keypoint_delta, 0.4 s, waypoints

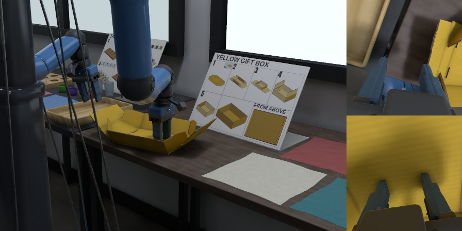R -35 539 1506, 0 100 0, 49 0 87, 51. L -299 433 1650, 21 97 8, 86 -15 -49, 50. Base. Camera 553, 0 29 96, 100 -1 0

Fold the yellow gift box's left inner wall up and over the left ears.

R500508499499500500499500500 L504516500498501501498501500 B500500500
